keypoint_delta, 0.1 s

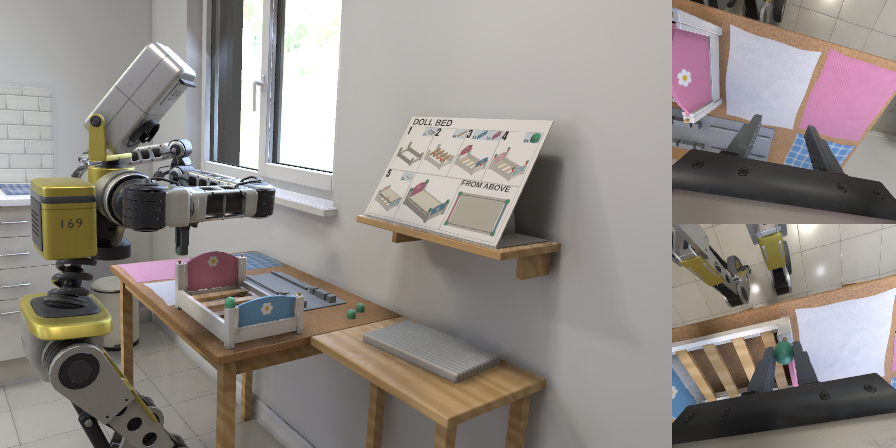R -420 372 1522, -1 100 -1, -60 0 80, 25. L -471 306 1746, 7 100 5, -61 0 80, 60. Base. Camera 547, 1 18 98, 100 -6 0

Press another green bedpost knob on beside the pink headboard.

R496510501485500520515500480 L500500500 B500500500
